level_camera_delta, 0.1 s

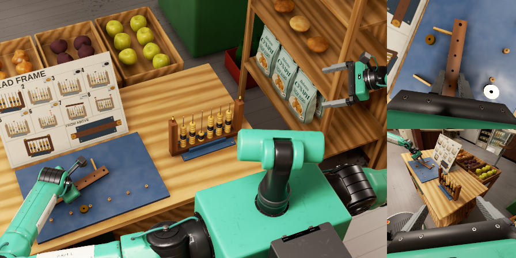R 425 1229 1244, -84 50 22, 11 -25 96, 110. L -359 1552 1092, 9 87 48, 60 34 -72, 29. Base. Camera 1588, 2 75 66, 100 -2 0

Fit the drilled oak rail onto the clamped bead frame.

R500500500500500500500 L500492500500500500471 B500500500
